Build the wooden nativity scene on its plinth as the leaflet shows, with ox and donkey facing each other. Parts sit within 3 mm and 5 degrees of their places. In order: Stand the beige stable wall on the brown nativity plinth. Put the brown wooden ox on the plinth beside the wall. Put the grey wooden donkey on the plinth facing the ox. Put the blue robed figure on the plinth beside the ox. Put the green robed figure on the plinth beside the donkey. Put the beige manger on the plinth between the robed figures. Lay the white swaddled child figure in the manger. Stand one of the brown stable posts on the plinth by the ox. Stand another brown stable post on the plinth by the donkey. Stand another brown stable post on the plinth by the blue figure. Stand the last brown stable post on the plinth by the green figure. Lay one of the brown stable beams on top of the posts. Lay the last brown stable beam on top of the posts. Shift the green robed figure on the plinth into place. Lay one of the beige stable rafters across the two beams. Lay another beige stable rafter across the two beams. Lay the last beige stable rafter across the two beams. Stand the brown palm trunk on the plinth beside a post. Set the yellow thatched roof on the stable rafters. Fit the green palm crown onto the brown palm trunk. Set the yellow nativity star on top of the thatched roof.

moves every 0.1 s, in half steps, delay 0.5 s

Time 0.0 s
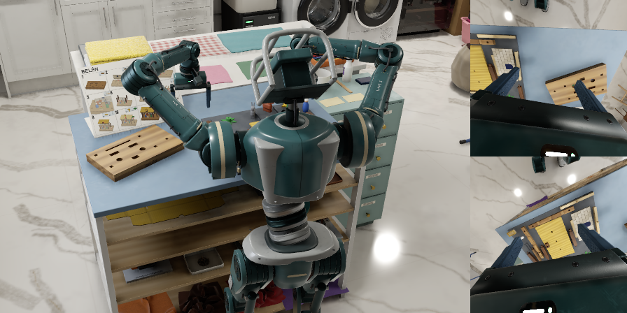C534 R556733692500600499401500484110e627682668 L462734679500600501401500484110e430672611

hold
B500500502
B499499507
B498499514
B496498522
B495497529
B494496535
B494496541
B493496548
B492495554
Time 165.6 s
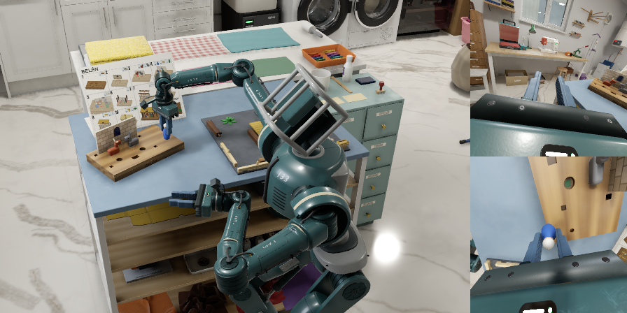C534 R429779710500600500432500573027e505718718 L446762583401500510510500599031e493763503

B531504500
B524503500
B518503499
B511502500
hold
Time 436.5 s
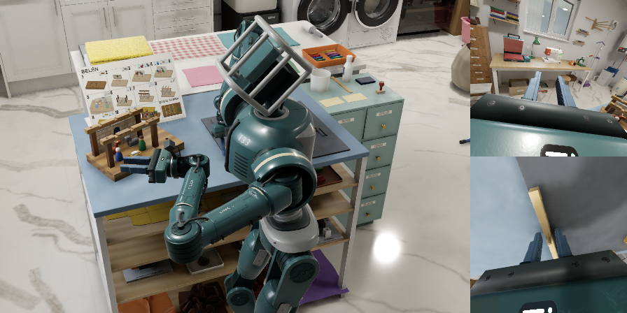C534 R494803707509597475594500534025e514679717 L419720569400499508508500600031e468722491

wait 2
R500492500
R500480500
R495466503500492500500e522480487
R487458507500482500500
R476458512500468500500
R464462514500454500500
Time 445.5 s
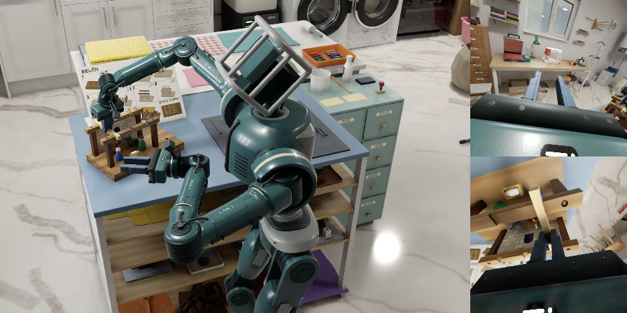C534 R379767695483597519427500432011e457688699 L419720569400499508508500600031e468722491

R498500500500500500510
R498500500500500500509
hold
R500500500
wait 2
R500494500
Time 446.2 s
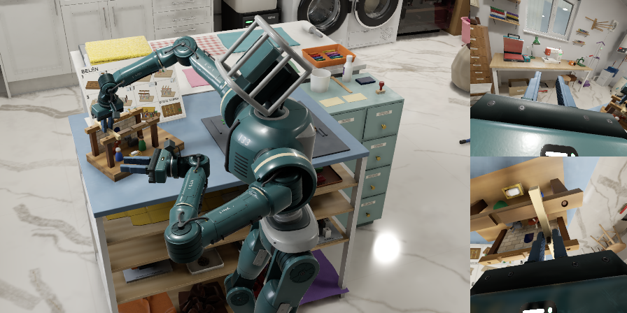C534 R379767695483597519427501432020e457688699 L419720569400499508508500600031e468722491

R500484500498500500500
R502470500
R504460499500500500506
R508456490500494500500
R519458477500484498500
R537468455497470495500
R553478436494458491500
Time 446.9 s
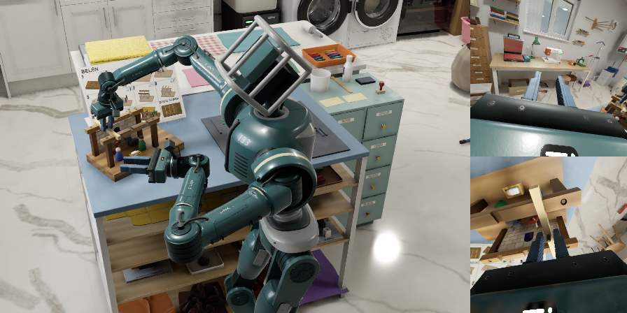C534 R379764695483597518427500432020e458687699 L419720569400499508508500600031e468722491

R565484425493450489500
R574488419493446489500
R580488422495444489500
R583488425497444488500e525508521
R586488429499444486500
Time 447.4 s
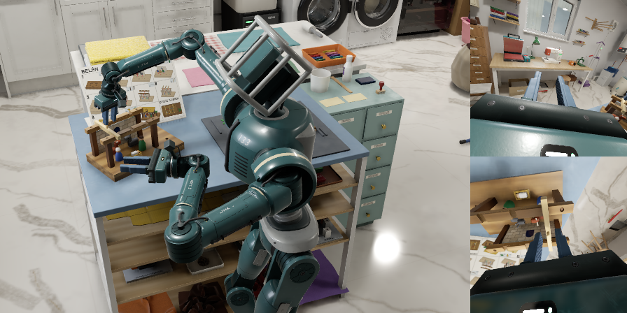C534 R385754688482598513439500420026e463683702 L419720569400499508508500600031e468722491

R589488432499442486500
R588486438499444486500
R582486446501448487500
R563490461502460489500
R542494476500474492500
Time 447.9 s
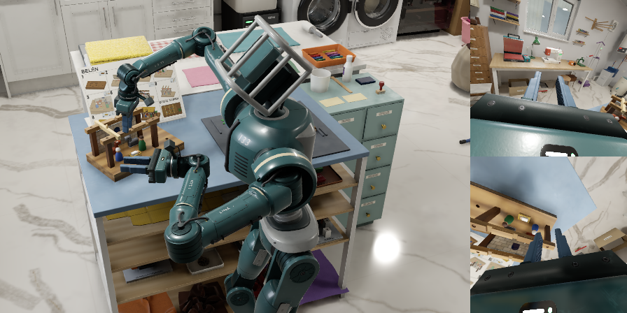C534 R408750665490599501492500400026e473683709 L419720569400499508508500600031e468722491

R522498487499488496500
hold
hold
hold
B498500500
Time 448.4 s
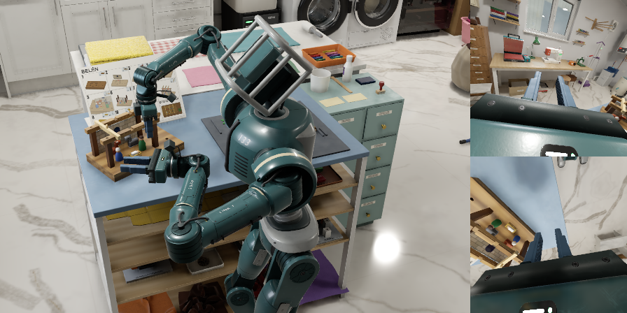C534 R426747653498600499531500405026e476682710 L419720569400499508508500600031e468722491

B491499500
B482497500
B472496500
B463495500
B455494500
B448493500
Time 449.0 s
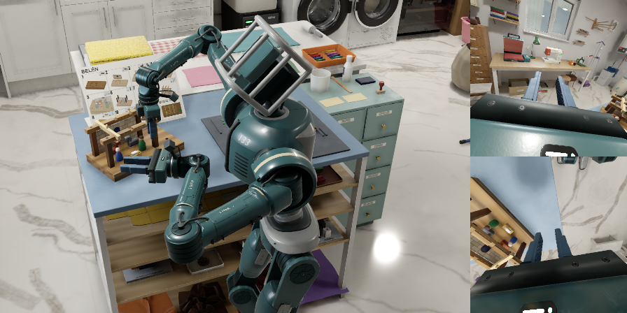C534 R428747652500600499534499406026e476682710 L419720569400500508508500600031e469722491

B443492500
B438491500
B435491500
B434491500
B433491499
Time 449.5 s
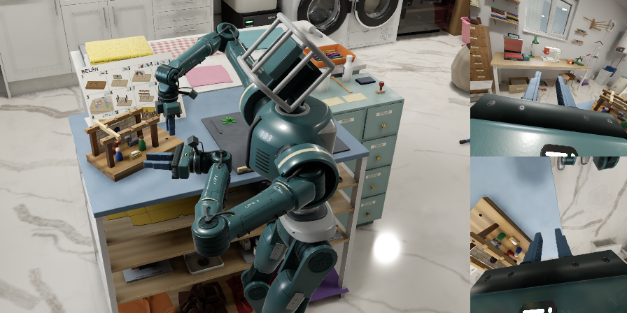C534 R450747659500600499534499406026e498682717 L440720576400500508508500600031e490722498

B434491499
B437491500
B441492500
B445493500
B452493500
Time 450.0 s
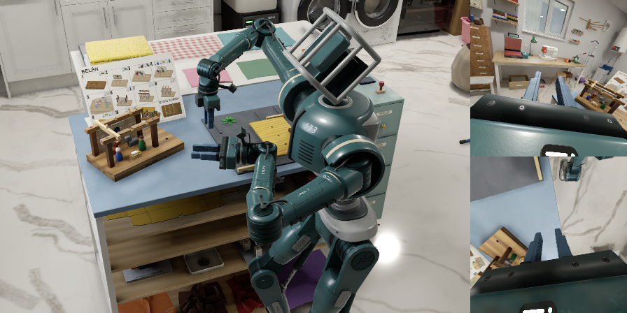C534 R484747671499600499534499406026e532682729 L475720588400499508508500600031e524722510

B459494500
B467495500
B476497500
B486498500
hold
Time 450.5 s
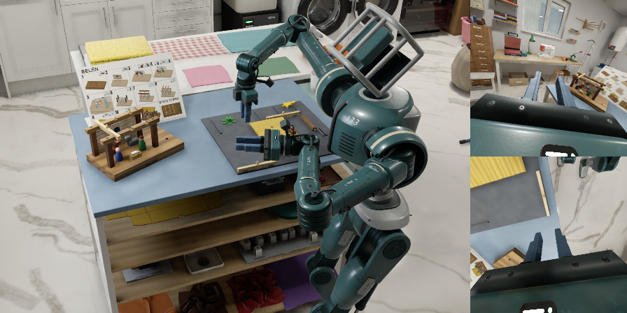C534 R515747681499600499534499406026e562682739 L506719599400499508508500600031e554722520

hold
hold
hold
hold
hold
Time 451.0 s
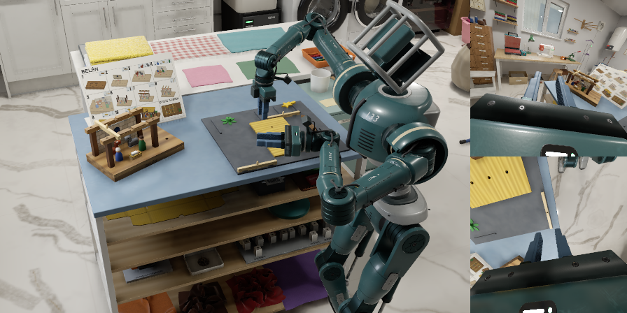C534 R526747685499600499534499406026e573682743 L516719603400499508508500600031e565722524

hold
hold
R500508500e500508500 L500508500e500508500
R500520500e500520500 L500520500e500520500
R500532500e500532500 L500532500e500532500
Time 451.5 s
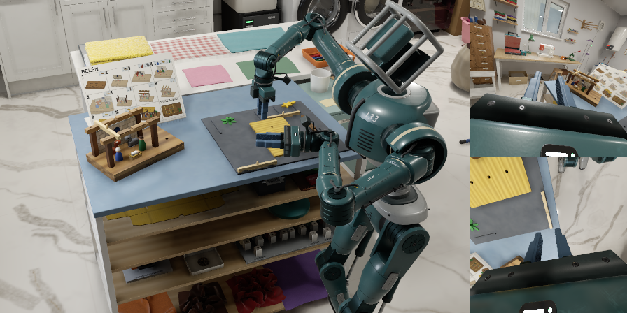C534 R525747685499600499534499406026e573682743 L516720602400499508508500600031e565722524

R500542500e500540500 L500542500e500540500
R500550500e498544500 L500550500e500548500
R500550500e498544500 L500550500e500546500
R500544500e500542500 L500544500e500542500
R500542500e500542500 L500542500e500542500
R500538500e500540500 L500538500e500540500
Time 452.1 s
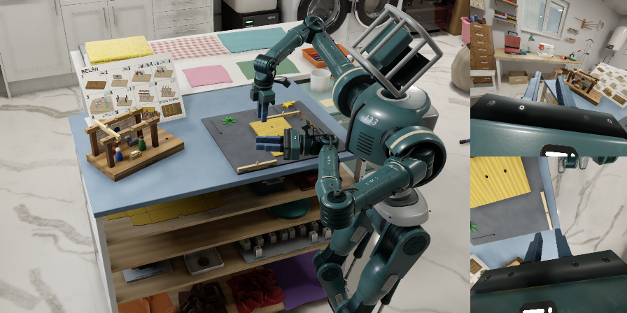C534 R525751685499600499534499406026e573686743 L516724602400499508508500600031e565726524

R500538500e500540500 L500540500e500540500
R500540500e500540500 L500540500e500540500
R500540500e500540500 L500540500e500540500
R500538500e500540500 L500538500e500540500
R500540500e500540500 L500540500e500540500
